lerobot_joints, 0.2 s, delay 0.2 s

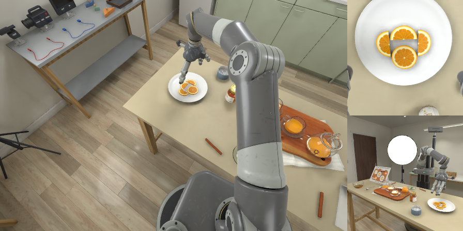R joints -24 57 24 57 -46 82 34, 649 418 160, 1 -1 -100, 98 -20 1, 152, tips 0 -90 176, 30 124 158, 0 90 178, -30 123 158. Torso joints 894. Base. Head 28 60. Camera -1 188 827, 45 24 -86, 47 -88 0
{"j1.pos": -24.4, "j2.pos": 57.3, "j3.pos": 24.0, "j4.pos": 56.7, "j5.pos": -45.8, "j6.pos": 82.3, "j7.pos": 33.9, "grip.pos": 100, "thumb_x.pos": 0.0, "thumb_y.pos": -90.4, "thumb_z.pos": 176.4, "index_x.pos": 30.3, "index_y.pos": 123.7, "index_z.pos": 158.0, "middle_x.pos": 0.0, "middle_y.pos": 90.3, "middle_z.pos": 178.4, "ring_x.pos": -30.3, "ring_y.pos": 122.5, "ring_z.pos": 158.3, "t1.pos": 894.0, "forward.pos": 0.0, "left.pos": 0.0, "turn_left.pos": 0.0, "pan.pos": 27.9, "tilt.pos": 59.6}

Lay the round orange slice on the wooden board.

{"j1.pos": -23.4, "j2.pos": 57.7, "j3.pos": 24.2, "j4.pos": 58.8, "j5.pos": -45.4, "j6.pos": 79.5, "j7.pos": 34.0, "grip.pos": 87, "thumb_x.pos": 0.0, "thumb_y.pos": -77.7, "thumb_z.pos": 176.1, "index_x.pos": 30.3, "index_y.pos": 125.2, "index_z.pos": 156.6, "middle_x.pos": 0.0, "middle_y.pos": 78.3, "middle_z.pos": 178.4, "ring_x.pos": -30.3, "ring_y.pos": 124.6, "ring_z.pos": 156.5, "t1.pos": 894.0, "forward.pos": 0.0, "left.pos": 0.0, "turn_left.pos": 0.0, "pan.pos": 27.7, "tilt.pos": 59.6}
